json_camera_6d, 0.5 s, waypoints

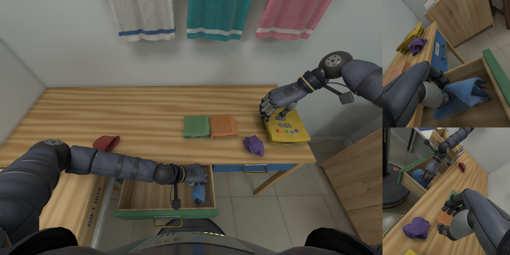R 300 -36 580, 0 58 81, -99 12 -8, 28, tips 15 25 124, 21 68 125, 4 69 125, -12 68 122, -28 71 109. L 34 243 688, 13 55 83, -95 30 -4, 6, tips 14 -34 124, 21 -56 125, 4 -54 127, -12 -48 122, -28 -50 109. Base. Head 0 54. Camera 1464, 0 -58 -81
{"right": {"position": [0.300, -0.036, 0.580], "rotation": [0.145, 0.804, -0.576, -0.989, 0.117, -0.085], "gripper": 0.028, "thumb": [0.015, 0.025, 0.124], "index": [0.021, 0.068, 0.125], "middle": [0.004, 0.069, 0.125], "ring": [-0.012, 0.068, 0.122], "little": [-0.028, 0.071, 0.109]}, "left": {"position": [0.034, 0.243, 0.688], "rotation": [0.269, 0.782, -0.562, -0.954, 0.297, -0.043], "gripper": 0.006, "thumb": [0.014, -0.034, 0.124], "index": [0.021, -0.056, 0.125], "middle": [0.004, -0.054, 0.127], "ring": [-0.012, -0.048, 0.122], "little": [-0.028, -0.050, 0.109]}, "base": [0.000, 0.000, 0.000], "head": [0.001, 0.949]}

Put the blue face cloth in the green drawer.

{"right": {"position": [0.300, -0.036, 0.579], "rotation": [0.145, 0.804, -0.576, -0.989, 0.117, -0.085], "gripper": 0.029, "thumb": [0.015, 0.025, 0.124], "index": [0.021, 0.068, 0.125], "middle": [0.004, 0.068, 0.125], "ring": [-0.012, 0.068, 0.121], "little": [-0.028, 0.070, 0.109]}, "left": {"position": [-0.015, 0.275, 0.733], "rotation": [0.272, 0.782, -0.561, -0.953, 0.299, -0.045], "gripper": 0.000, "thumb": [0.019, -0.066, 0.110], "index": [0.020, -0.040, 0.118], "middle": [0.005, -0.043, 0.121], "ring": [-0.013, -0.048, 0.122], "little": [-0.027, -0.050, 0.109]}, "base": [0.000, 0.000, 0.000], "head": [0.002, 0.948]}
